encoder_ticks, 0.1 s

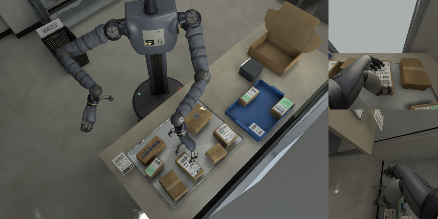R joints 31 74 -48 117 20 -72 34, 498 -453 125, 4 -59 -80, 100 8 0, 83, tips 15 -3 124, 21 95 126, 4 96 125, -12 96 122, -28 97 106. L joints 61 7 -58 55 8 -68 112, 776 88 127, 46 -32 -83, -58 -82 0, 66, tips 15 -6 124, 21 -87 125, 4 -87 125, -12 -88 122, -27 -88 109. Torso joints 704. Base. Camera 1169 -5 1426, -48 1 -88, 11 99 -4
2397,2885,1502,3382,2273,1227,2431,83,15,-3,124,21,95,126,4,96,125,-12,96,122,-28,97,106,2741,2133,1390,2677,2144,1271,3318,66,15,-6,124,21,-87,125,4,-87,125,-12,-88,122,-27,-88,109,704,0,0,2048

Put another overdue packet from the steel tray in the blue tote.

2396,2886,1502,3382,2273,1229,2432,83,15,-2,125,21,96,126,4,96,125,-12,96,122,-28,97,106,2741,2133,1390,2679,2144,1270,3318,66,15,-6,124,21,-87,125,4,-87,125,-12,-88,122,-28,-90,109,704,0,0,2042
